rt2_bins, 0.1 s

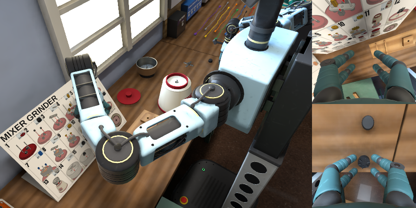R 273 -477 28, -1 0 -100, 12 -99 0, 31, tips 18 -24 131, 19 24 131, -19 24 131, -19 -24 131. L 426 357 201, -1 0 -100, -23 -97 0, 43, tips 19 30 131, 19 -30 131, -19 -29 131, -19 30 131. Base. Camera -68 674 815, 42 -57 -70, -81 -58 0

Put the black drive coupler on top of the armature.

0 128 128 127 128 128 128 182 128 128 128 128 128 128 128 128 128 128 128 128 128 128 128 128 128 128 156 128 128 128 128 128 128 128 128 128 128 128 128 128 128 128
